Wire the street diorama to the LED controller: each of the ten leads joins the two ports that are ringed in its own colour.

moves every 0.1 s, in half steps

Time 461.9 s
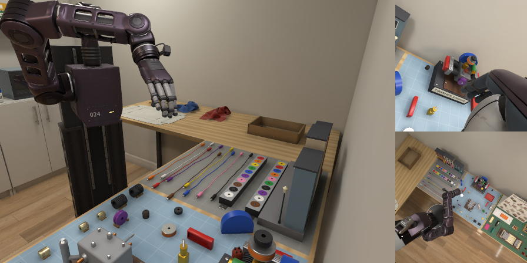C521 R481540396500600500559500419081t513490603i518589604m503590605r489590602l476588586e398494410

R500500502
R500494502
R500478504e500482500
R500462504e500464500
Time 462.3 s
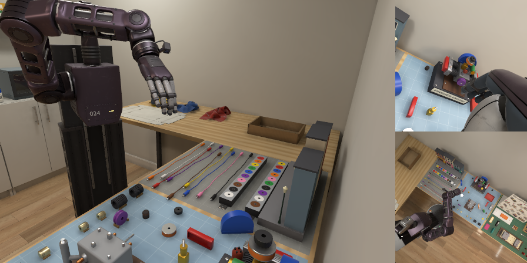C521 R481537396500600500559500419081t513490603i518589604m503590605r489590602l476588586e398493410

R502452504e500454500
R500456502e500456500
R500464502e500460500
R500482502e500476498
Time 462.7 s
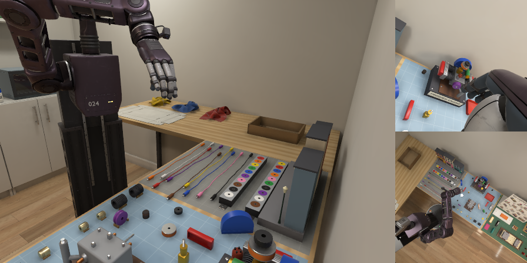C521 R481529396500600500559500419081t513490603i518589604m503590605r489590602l476588586e398484411

hold
hold
hold
hold
hold
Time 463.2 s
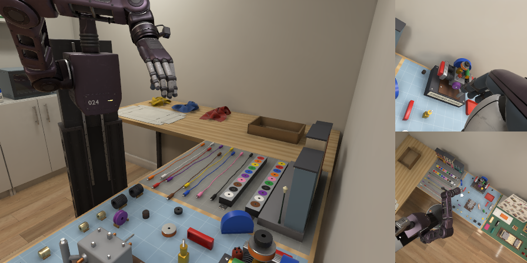C521 R481529396500600500559500419081t513490603i518589604m503590605r489590602l476588586e398483410

B500500504
B499502512
B499503523
B498504533
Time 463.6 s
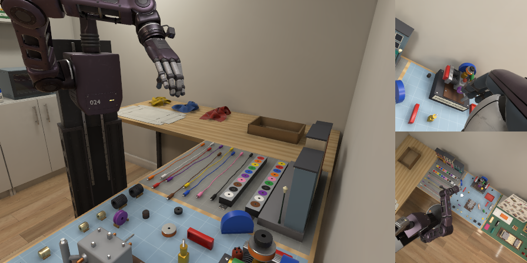C521 R484529400500600500562500421081t513490603i518589604m503590605r489590602l476588586e402483411

B497505542
B497506550
B496507558
B496508566
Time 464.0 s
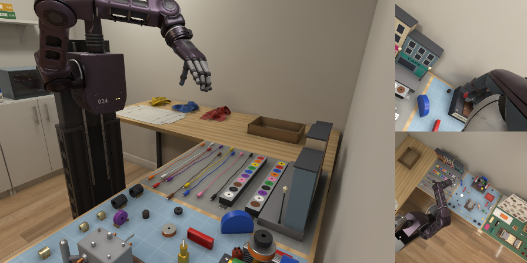C521 R502529420500600500574500433081t513490603i518589604m503590605r489590602l476588586e416483416

B495509572
B495509575
B495510579
B495510580
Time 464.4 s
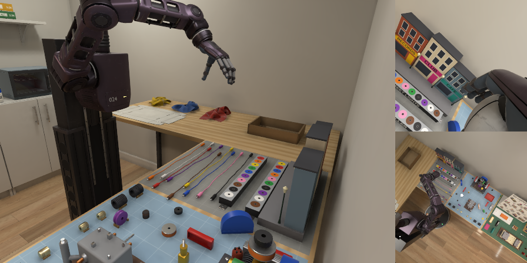C521 R520529451500600500588500452081t513490603i518589604m503590605r489590602l476588586e436483428

B494510581
B494509581
B495509577
B495509574
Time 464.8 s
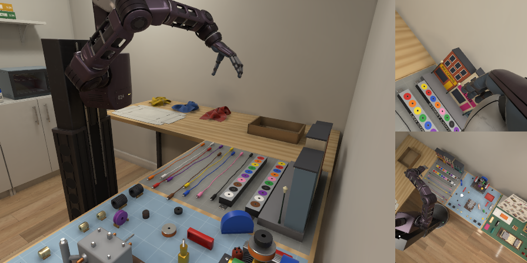C521 R529529487500600500597500474081t513490603i518589604m503590605r489590602l476588586e455483444

B496508569
B496507563
B497507555
B497506547
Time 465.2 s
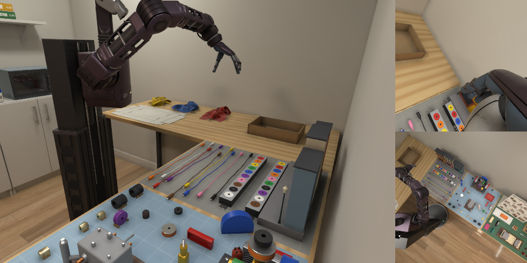C521 R531529513500600500600500490081t513490603i518589604m503590605r489590602l476588586e466483461

B497505539
B498504529
B499502518
B500501509
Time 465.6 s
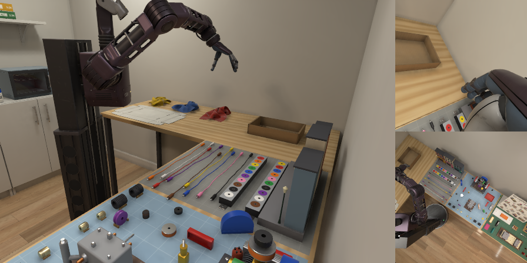C521 R530529528500600500600500500081t513490603i518589604m503590605r489590602l476588586e470483469

B500501506
B501501512
B501502523
B502504533
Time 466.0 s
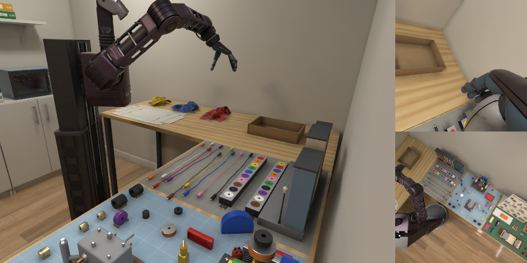C521 R530529535500600500600500505081t513490603i518589604m503590605r489590602l476588586e472483473

B503506542
B504507551
B504508560
B504508566
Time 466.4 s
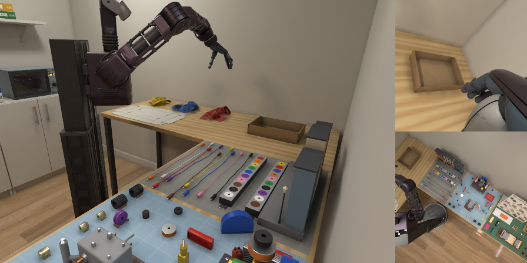C521 R528529556500600500598500518081t513490603i518589604m503590605r489590602l476588586e480483488

B504509571
B504509575
B504510578
B504510581
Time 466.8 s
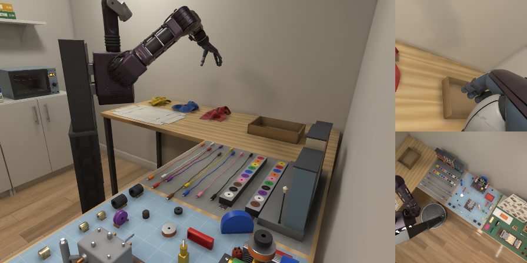C521 R518529589500600500592500540081t513490603i518589604m503590605r489590602l476588586e486483512

B505510580
B505510578
B505510577
B504509573
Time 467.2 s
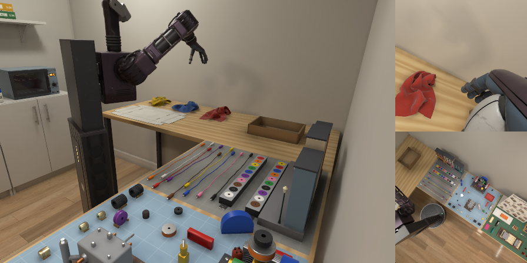C521 R497529625500600500578500563081t513490603i518589604m503590605r489590602l476588586e487483539

B504508567
B504508562
B503507553
B502506545
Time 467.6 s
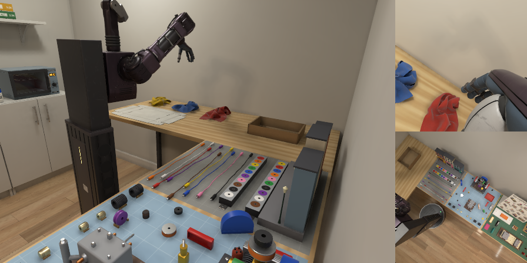C521 R480529643500600500567500574081t513490603i518589604m503590605r489590602l476588586e483483559

B502504535
B502503526
B501502516
hold
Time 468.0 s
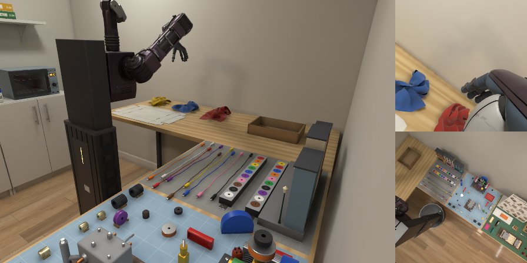C521 R470529651500600500560500580081t513490603i518589604m503590605r489590602l476588586e480483568

hold
hold
hold
hold
hold
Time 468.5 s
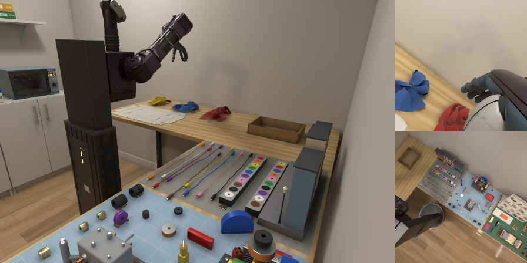C521 R470529651500600500560500580081t513490603i518589604m503590605r489590602l476588586e480483568

Rm500499500
Ri498500500m500484499r500491501l500498501
Ri496500500m500463488r500464495l502480506
Ri496500500m501453468r502446473l505455497
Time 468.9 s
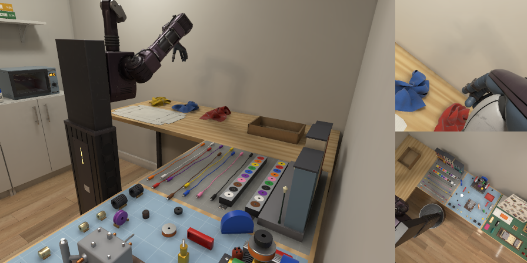C521 R470529651500600500560500580078t513490603i516589604m503572603r489577603l477582588e480483568

Ri497500500m502464463r502456456l506448473
Rm501484473l503468461
Rm501496488l502489470
Rm500499494l500500486
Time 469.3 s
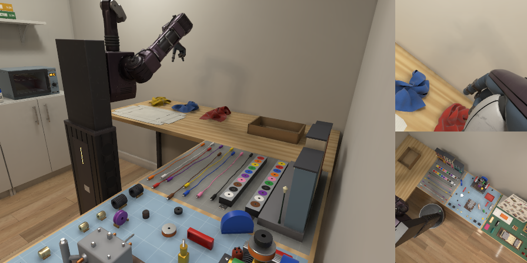C521 R470529651500600500560500580061t513489603i513589604m505537566r491533560l482532554e480483568

Rt500501500i500499500m500500496r500501495l501500495
R500502488500502500500t500508501i499491500r500501496
R503508472500504498500t500512496i500487494
R503508470500504498500t500515490i500485488
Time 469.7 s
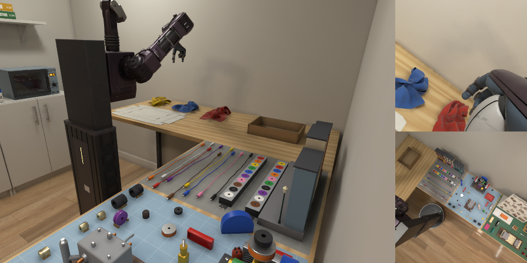C521 R471530648501600500562500579045t513500603i513576602m505537563r491534556l482533550e481482566

Rt500513487i501489488
Rt500510490i500490493
Rt501511495i501490498
Rt501510498i501489499
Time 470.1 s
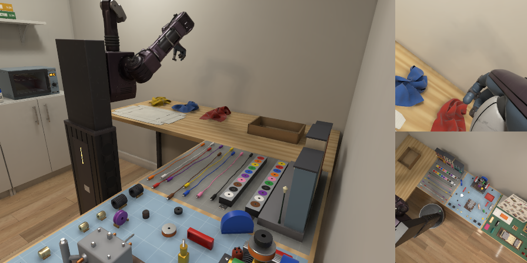C521 R471531647501600500562500578023t514514591i513563592m505537563r491534556l482533550e482482565

Rt501510500i501494500
Rt500502499i500498499m500500499r500500499l500500499
R496498500i501496500m501500500r500501500
R494498500t500502500i500498500
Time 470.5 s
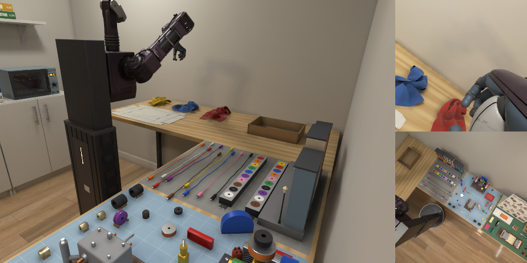C521 R471530647501600500562500578016t514519590i514558591m505537562r491534555l482533550e482482565

Rt500501499i501494498m500500499r500500499
Rt500502500i500498500m499500500r500499500l500500501
Rt501504500
Rm500500501r500500501
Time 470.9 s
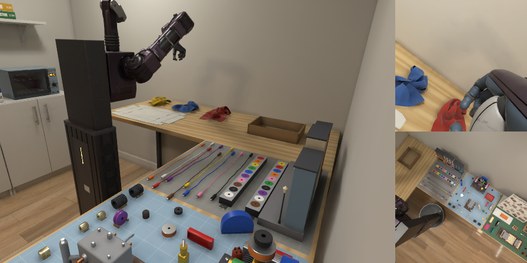C521 R471530647501600500562500578011t514522590i515554591m505537562r492533555l482533550e482482565

Rt500502499i500497499r500501500l500500499
R496502500502502506500t500501500i500499500l501500500
R492510504505506518500t500502499i501496499m500500499r500500499l500500499
R486520508511510534500t500501501i500501501m500500501r500499500l501500500
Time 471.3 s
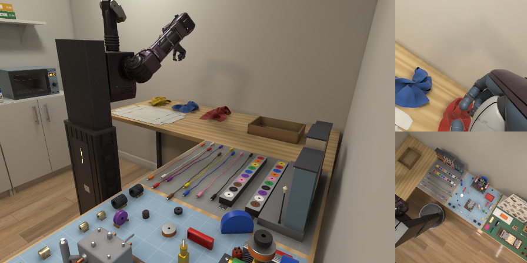C521 R469532647492600503564503577007t515525590i515552591m505537562r492534555l482533550e483483565

R480526509516516555500m500500501r500499500
R476526511522524573500m500500501r500500501
R480520513523534591500
R488510512523542607500r500501500
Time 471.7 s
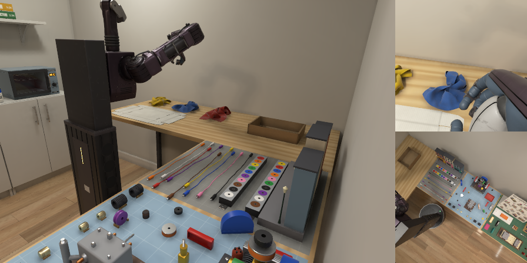C521 R464536650449584521569525567008t514525591i515554592m505536563r492533556l483533550e494493561

R506496506520552621500
R534484501518562633500e572602438
R568476492515570645500e566612422
R607474477513574652500e555614408
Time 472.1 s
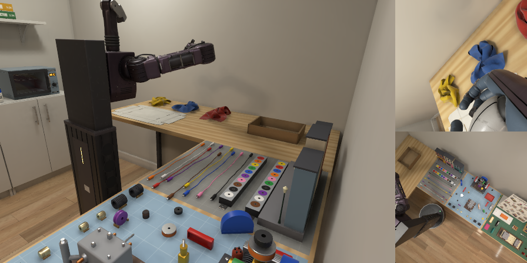C521 R474530652425497566537581546008t514525591i515554592m505536563r492534556l483533550e509514549

R641478456513574652500e539604393
R670490431513574654500e526596379
R691506404519572655500e508586366
R694520378525570645500e492564364
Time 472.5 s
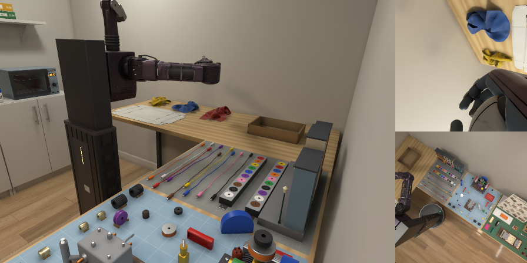C521 R513528636508443582466576556008t514525591i515554592m505536563r492534556l483533550e515534524

R685528356530568631500e480538369
R667528339538564619500e470516373
R643526328545560603500
R613518333545554583500
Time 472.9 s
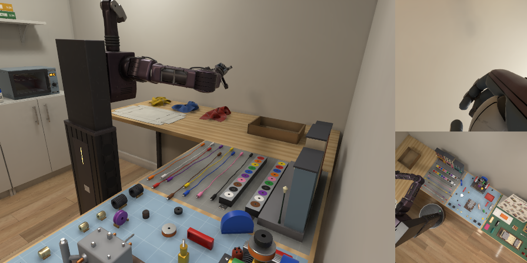C521 R550534600581463546458519589008t514525591i515554592m505536563r492534556l483533550e509538498

R589510343546550569500
R564500362544544553500
R546494381541538539500
R531490407533528527500
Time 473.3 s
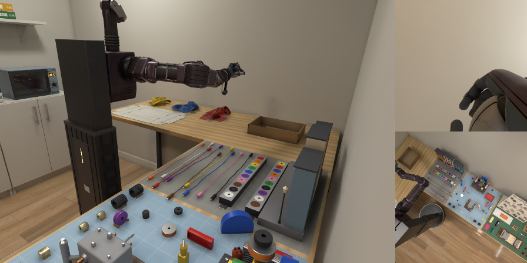C521 R563535570599488511487478597008t514525591i515554592m505536563r492534556l483533550e501531482

R520490433525520519500
R511490456518514511500
R505492478510510504500e492474496
R500496492
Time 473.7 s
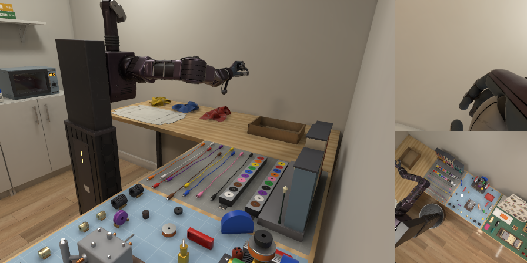C521 R566534561600494501497467594008t514525591i515554592m505536563r492534556l483533550e497527478

hold
hold
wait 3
R498500506
hold
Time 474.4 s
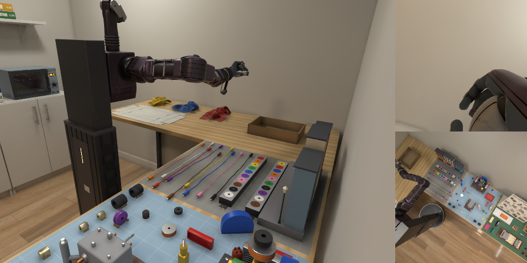C521 R566534561600494501497467594008t514525591i515554592m505536563r492534556l483533550e498526479

hold
hold
hold
R498498506500498502500
R498498512502498502500
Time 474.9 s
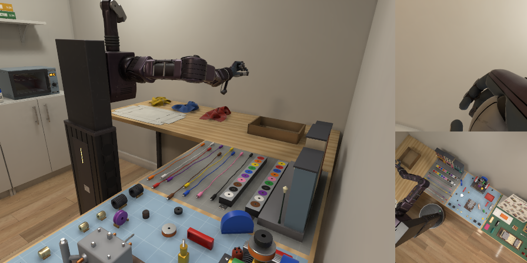C521 R566534562600495502497467594008t514525591i515554592m505536563r492534556l483533550e498526479

R495498520504498502500
R493498530506498504500
R493498538508498506500
R491498542510496508500
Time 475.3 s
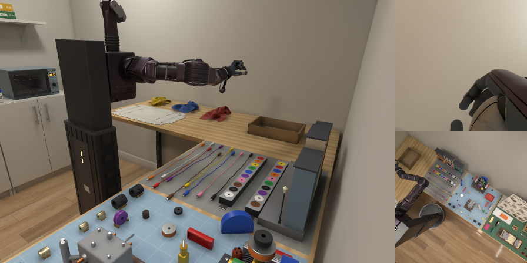C521 R565534569600499503497462592008t514525591i515554592m505536563r492534556l483533550e500529482

R489502546512496510500
R489506546514496512500
R491510544515498516500
R491514538517500521500
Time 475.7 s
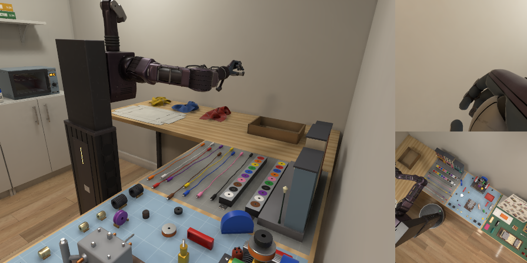C521 R563536578599509505500452588008t514525591i515554592m505536563r492534556l483533550e504535488

R493518532519502525500e507572530
R497526520521504529500e499594526
R506544500523508537500e487606520
R513550480523512539500e480594513
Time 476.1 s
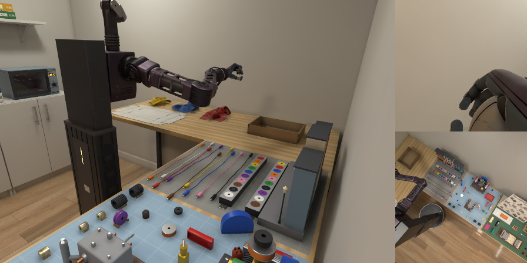C521 R563544581595530505515441579008t514525591i515554592m505536563r492534556l483533550e505551494

R513554466521514539500e472586507
R516566448521516541500e462588501
R516576426521520543500e450586492
R515588402519524545500e438584484
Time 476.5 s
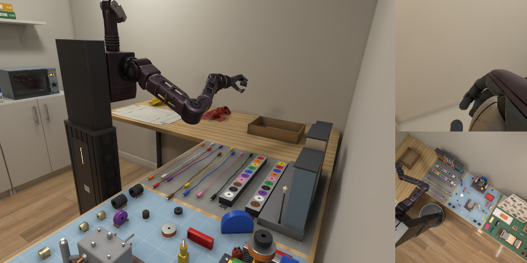C521 R566560567582558500543439566008t514525591i515554592m505536563r492534556l483533550e497569494

R510596382517528545500e427578478
R502600364515530542500e419570471
R491602344513532540500e409560465
R475598329511534538500e403548461
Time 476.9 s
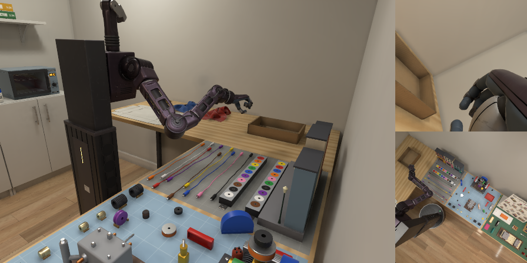C521 R565583536559580493573451547008t514525591i515554592m505536563r492534556l483533550e480584488

R460590321509536534500e401536459
R446578318505536530500e401524459
R434564316501536528500e401514461
R422550319499534524500e403502463
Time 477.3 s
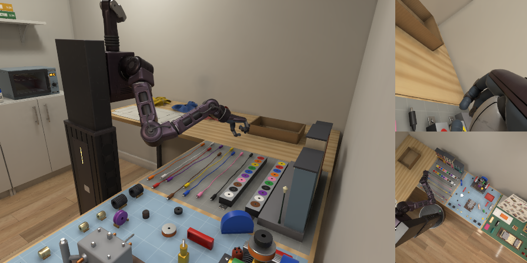C521 R552599497537592484591468524008t514525591i515554592m505536563r492534556l483533550e458590479

R412536323499534520500e403494465
R409518339497532516500e411488469
R409504355494528514500e421484474
R412494371494524510500e429480478
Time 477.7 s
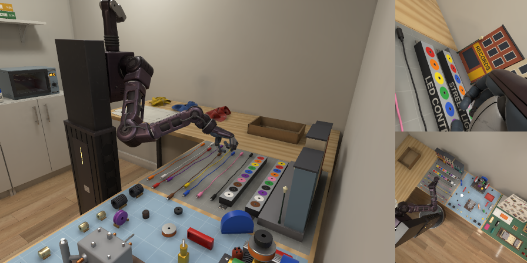C521 R534603466523595478597477506008t514525591i515554592m505536563r492534556l483533550e438588472

R419486391494522508500e439478482
R431482414494518506500e450480486
R444482434494514504500e462484491
R457484453494512504500
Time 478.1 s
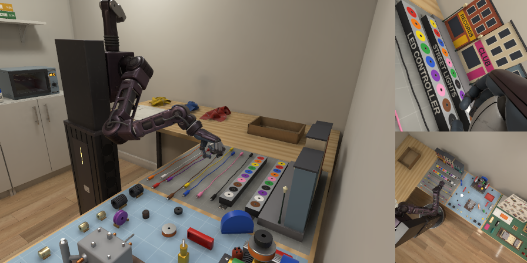C521 R517599445515594471598482493008t514525591i515554592m505536563r492534556l483533550e426583469

R471488471
R486494488
R496498498500502500500
hold
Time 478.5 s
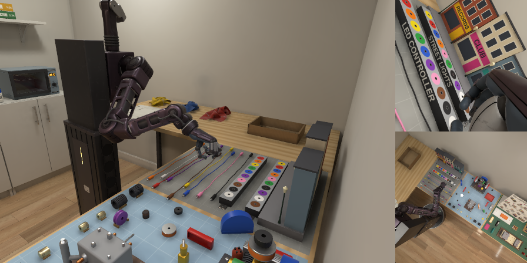C521 R514598441514594470598482491008t514525591i515554592m505536563r492534556l483533550e423582469

hold
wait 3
R502498502
hold
hold
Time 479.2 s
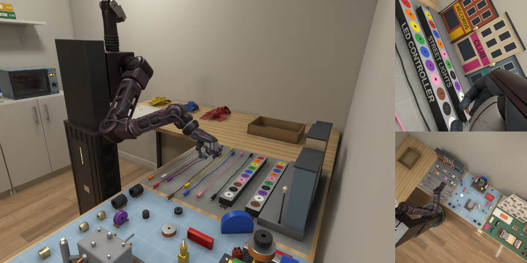C521 R515598442514594470598483491008t514525591i515554592m505536563r492534556l483533550e424582469

hold
R492500500496504502500
R480504493492510504500
R466508485488516508500
